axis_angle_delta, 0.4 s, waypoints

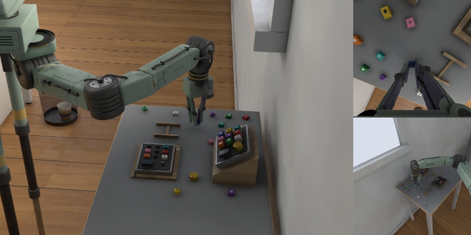R 728 -24 844, 0 1 -100, -92 -39 0, 15. Base. Camera 603 -1417 1694, 4 85 -52, 100 -3 2

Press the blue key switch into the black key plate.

position: -11.7 -10.1 3.4; rotation: 0.00 0.00 -1.00 22.9; gripper: 0.9
base: 0.0 0.0 0.0
